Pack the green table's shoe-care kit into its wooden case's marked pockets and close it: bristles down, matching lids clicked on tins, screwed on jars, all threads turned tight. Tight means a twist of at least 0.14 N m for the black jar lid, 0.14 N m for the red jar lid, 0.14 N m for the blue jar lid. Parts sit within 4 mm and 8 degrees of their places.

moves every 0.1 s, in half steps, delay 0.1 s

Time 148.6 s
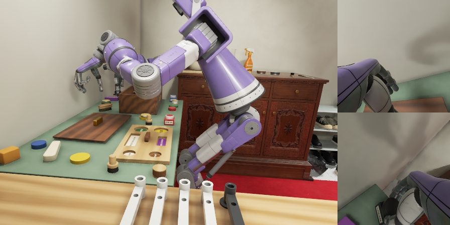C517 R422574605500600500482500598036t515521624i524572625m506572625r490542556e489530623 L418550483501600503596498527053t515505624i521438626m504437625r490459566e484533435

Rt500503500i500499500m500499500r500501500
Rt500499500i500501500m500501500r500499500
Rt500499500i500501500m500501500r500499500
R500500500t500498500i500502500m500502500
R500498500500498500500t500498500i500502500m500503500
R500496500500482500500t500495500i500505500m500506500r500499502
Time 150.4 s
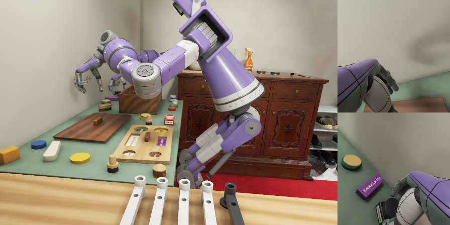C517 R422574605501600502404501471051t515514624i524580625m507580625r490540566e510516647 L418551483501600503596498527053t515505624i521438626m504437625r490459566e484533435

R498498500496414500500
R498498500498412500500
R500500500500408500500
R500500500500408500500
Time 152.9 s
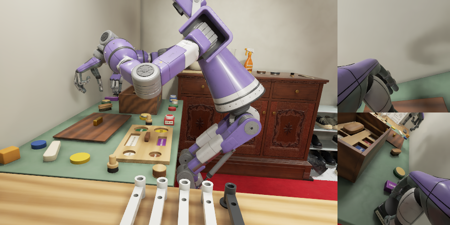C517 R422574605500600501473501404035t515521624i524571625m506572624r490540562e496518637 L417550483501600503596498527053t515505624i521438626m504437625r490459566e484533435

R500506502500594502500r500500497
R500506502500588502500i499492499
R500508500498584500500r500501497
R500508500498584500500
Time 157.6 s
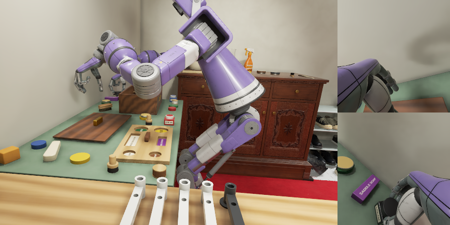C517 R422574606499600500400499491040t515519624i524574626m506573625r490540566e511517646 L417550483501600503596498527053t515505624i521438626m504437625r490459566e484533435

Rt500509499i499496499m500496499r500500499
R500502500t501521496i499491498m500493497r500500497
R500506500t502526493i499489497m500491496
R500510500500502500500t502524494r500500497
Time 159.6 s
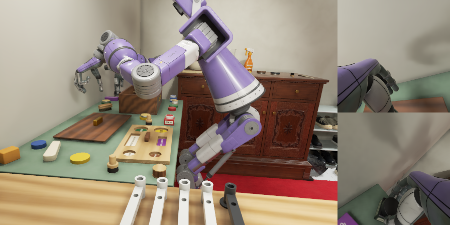C517 R422575605499600500474499597035t515521624i525571625m506571625r490543556e490529625 L418550483501600503596498527053t515505624i521438626m504437625r490459566e484533435

hold
R500506500t503521495i498489498m500491498 L500496472
R500502500500498498500t501507499i499496499m500497499 L502492444
Rt500499500i500501500m500501500 L503488417
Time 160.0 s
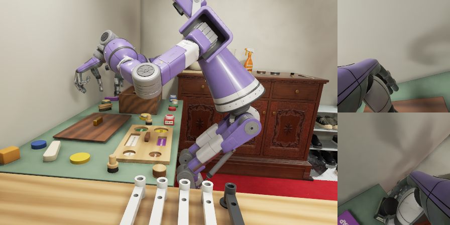C517 R422575605499600500472500596035t516521624i525571625m506570625r490543556e490529625 L418550482501600503596498527053t515505624i521438626m504437625r490459566e485532434

R500502500500500500500t500499500i500501500m500501500 L503486406498500502500
R502500500500502500500t500499500i500502500m500502500 L504484395
R502496500t500498500i500502500m500502500 L504486397
R500478500t500495500i500506500m500506500r500499502 L504486395498500500500
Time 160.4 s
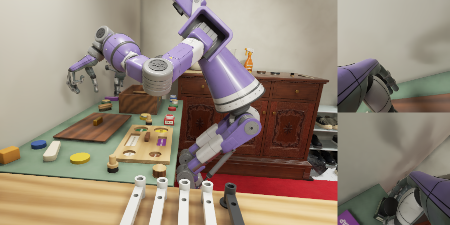C517 R422574605500600500471500596039t516518624i525573626m506573625r490543556e490529625 L418547463501600502596499527053t515505624i521438626m504437625r490459566e495527423

R498458500500496500500t499494500i499506500m500507500r500499505 L506486399e554450454
R496452500500476500500t499497500m500505500r500499505 L506484399
R494458500500454500500r500499506 L504484399
R492466501500438500500r500499505e526470544 L503488417498500502500
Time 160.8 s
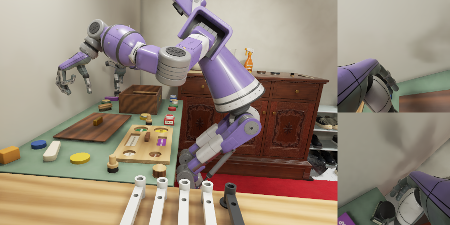C517 R421566605500600500461499592051t516513624i524579626m506580625r490542561e491525629 L419544438501600501596499527053t515505624i521438626m504437625r490459566e509515411

R492474501500436500500r500499504e530470544 L503490440
R494484502500458500500 L501494468
hold
L500502498
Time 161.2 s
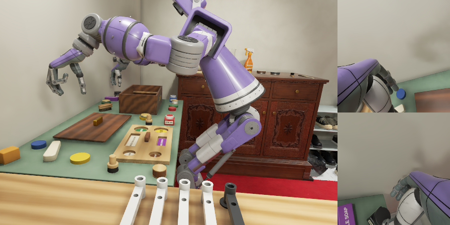C517 R420562605500600501432499573051t515513624i524580626m506580625r490541565e496521635 L419542428499600500596500527053t515505624i521438626m504437625r490459566e512510409

hold
L500500500
hold
hold
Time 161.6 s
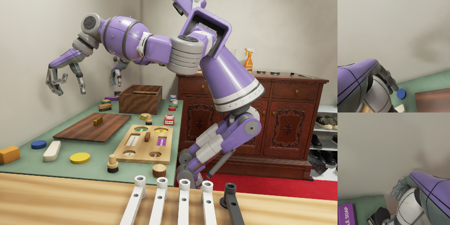C517 R420562605500600500431499572051t515513624i524580626m506580625r490540565e496521635 L419542427499600500596500527053t515505624i521438626m504437625r490459566e513510409

R496492498500470500500t500506500i500494500m500495500
R492480499500442498500t500511500i500489500m500489500
R490474503500428500500t500512500i500488500m500489500
R490474501500430500500t500503500i500498500m500499500
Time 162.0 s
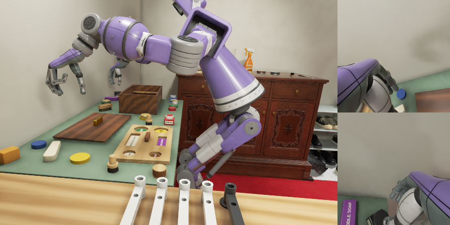C517 R419559605500600501415500552036t515521625i524572626m506572625r490540565e498519638 L419542427500600500596500527053t515505624i521438626m504437625r490459566e512510409

R492478501500442500500t500511498i499494499m500496499r500500499
R494484500498458500500t500503500i500498500m500497500r500500501
R496492500498476502500t500505499i500495499m500496499r500499500
Rt501513496i499491498m500493498r500500498
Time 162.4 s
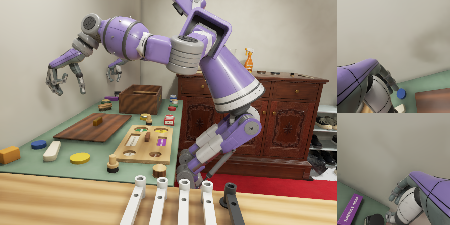C517 R417555605500600501401500516023t515529624i524566625m506567625r490540566e504516643 L419542427500600500596500527053t515505624i521438626m504437625r490459566e512510409

Rt500501500i500499500m501500500r500500501
Rt500506499i500497500m500497500r500500499
Rt499491502i501505501m500503502r500500502
hold
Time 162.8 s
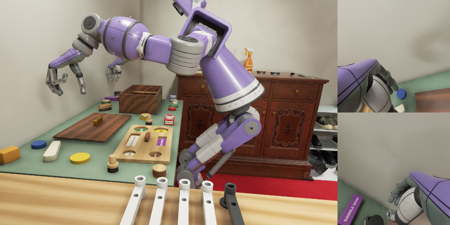C517 R417555605499600500401499515013t516535623i523562625m506564624r490540565e504516643 L419542427500600500596500527053t515505624i521438626m504437625r490459566e512510409

R502500502m500502501r500500501
R502502502500500498500t500497501
Ri500501500e498492502
hold
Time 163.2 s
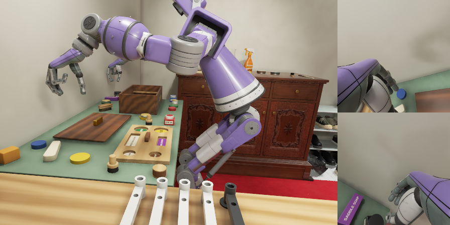C517 R417555605500600500401500515024t515527624i524566625m506566625r490540566e505515644 L419542427500600500596500527053t515505624i521438626m504437625r490459566e512510409

hold
hold
Rt500484500
Rt501476501
Rt502481501
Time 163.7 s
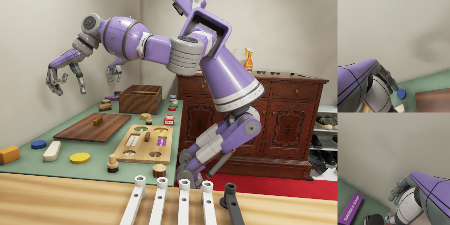C517 R417555605500600500401500515028t515524625i524566625m506566625r490540566e504514644 L419542427500600500596500527053t515505624i521438626m504437625r490459566e512511409

Rt501488501
Rt500491500
Rt499490499
Rt499490498
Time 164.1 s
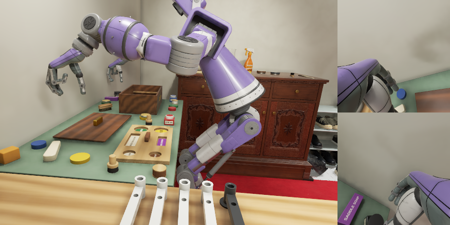C517 R417555605500600500401500515052t516500626i524566625m506566625r490540566e504514644 L419542427500600500596500527053t515505624i521438626m504437625r490459566e512511409

hold
hold
R500526498
R500552498
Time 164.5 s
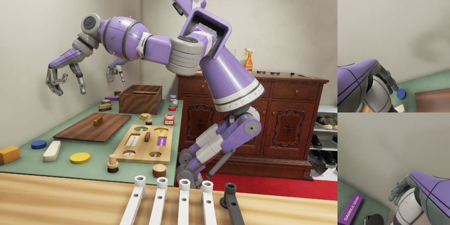C517 R417555605500600500401500515059t515492624i524566625m506566625r490540566e504514644 L419542427500600500596500527053t515505624i521438626m504437625r490459566e512511409

R502568500
R500564500
R500558500
R500548498
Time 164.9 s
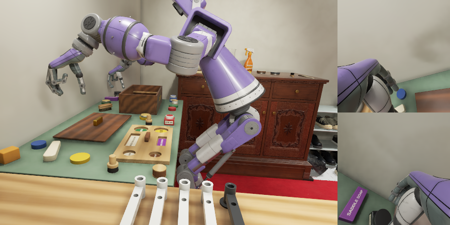C517 R417567605500600500401500515060t515492624i524566625m506566625r490540566e505519643 L419542427500600500596500527053t515505624i521438626m504437625r490459566e512511409

R500528500
hold
hold
hold
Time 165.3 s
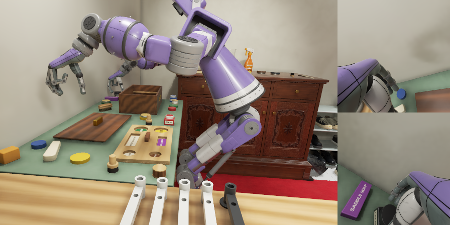C517 R417574605500600500401500515060t515492624i524566625m506566625r490540566e506522642 L419542427500600500596500527053t515505624i521438626m504437625r490459566e512511409

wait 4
Rt499509500i498495500m498493499
hold
Rt499510500i498495500m498493499
Rt501509500i499494500m500493499
Ri499494499m500492498
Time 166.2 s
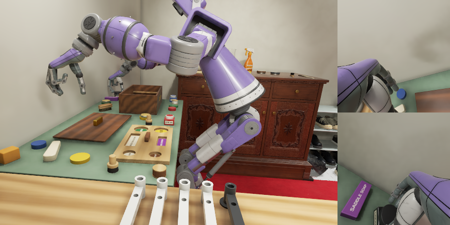C517 R417574605500600500401500515044t514501624i522562625m504560624r490540566e506522642 L419542427500600500596500527053t515505624i521438626m504437625r490459566e512511409

Rt501506500i499493498m501492497
Rt500508500i499491498m501491497
Rt500512500i500492498m501491496
Rt499515501i500492498m500490495
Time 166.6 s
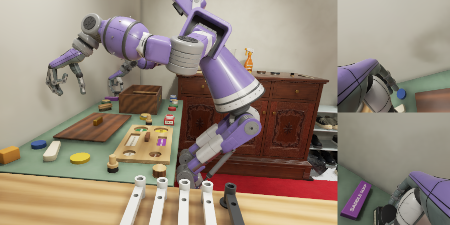C517 R417574605500600500401500515037t515503624i521555625m505554624r490540566e506522642 L419542427500600500596500527053t515505624i521438626m504437625r490459566e512511409

Rt499518501i499489496m500490494
Rt498517501m500490494
Rt497518500i499489495m501490494
hold
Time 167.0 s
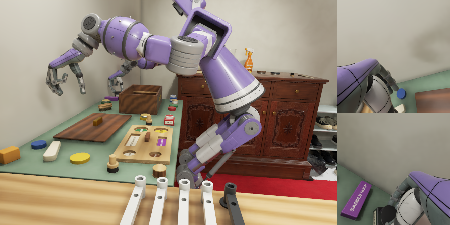C517 R417574605500600500401500515036t515502625i521553625m504552623r490540566e506522642 L419542427500600500596500527053t515505624i521438626m504437625r490459566e512511409

R500484500
R500452500
R500420500e497466510
R502400496e493456511
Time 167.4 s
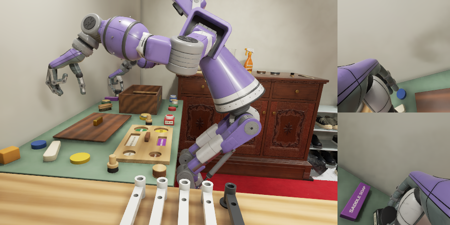C517 R417567605500600500401500515036t512501624i521552624m505552623r490540566e505518643 L419542427500600500596500527053t515505624i521438626m504437625r490459566e512511409

R509400485500492500500e493462507
R516416473500480500500e496472506
R519440466500462498500
R519460466502438498500
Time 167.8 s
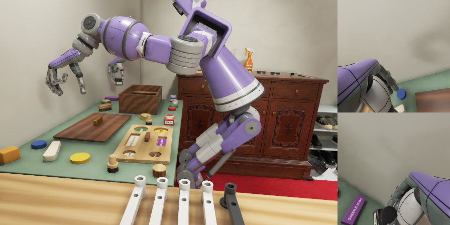C517 R419550602499600500400499509036t511501624i521552624m505552623r490540566e504513644 L419542427500600500596500527053t515505624i521438626m504437625r490459566e512510409

R519476466502424498500
R519486466502420498500
R521492462500420498500
R523494456500420498500
